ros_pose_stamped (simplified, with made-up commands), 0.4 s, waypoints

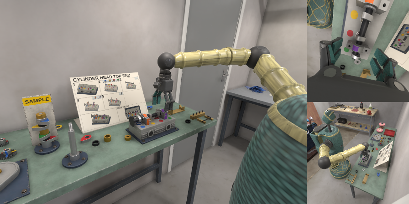R 676 -139 134, 1 1 -100, 100 -3 1, 87. Base. Camera 90 432 456, 71 -61 -35, -64 -77 5
pose: {position: {x: 0.6765, y: -0.1387, z: 0.1340}, orientation: {x: -0.719, y: -0.695, z: -0.007, w: 0.002}}
gripper: {position: 0.0872}
base: {forward: 0.0000, left: 0.0000, turn_left: 0.000}

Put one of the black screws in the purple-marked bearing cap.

pose: {position: {x: 0.6762, y: -0.1450, z: 0.1372}, orientation: {x: -0.708, y: -0.706, z: -0.007, w: 0.002}}
